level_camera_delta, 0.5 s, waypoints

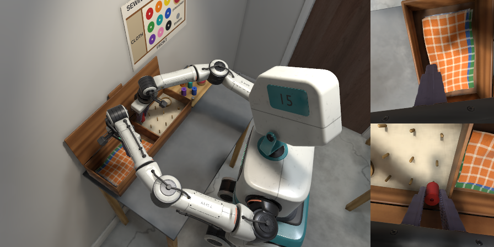R -196 1015 763, -22 97 14, -55 0 -83, 28. L -219 976 541, 0 100 0, -83 0 55, 0. Base. Camera 1107, 1 81 58, 100 -1 0

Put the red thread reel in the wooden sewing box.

R500506500500500500497 B500500500
